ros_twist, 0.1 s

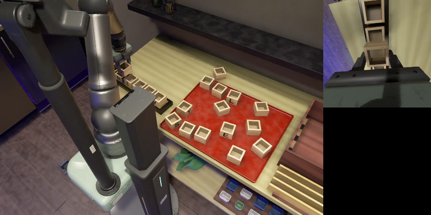R 340 -358 906, 0 0 -100, -9 -100 0, 56. Base. Camera -509 296 1795, 44 -47 -76, -78 -62 -7

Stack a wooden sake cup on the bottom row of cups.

twist: {linear: {x: -0.005, y: 0.000, z: -0.041}, angular: {x: 0.03, y: 0.03, z: 0.01}}
gripper: {position: 0.046}
cmd_vel: {linear: {x: 0.000, y: 0.000}, angular: {z: 0.00}}
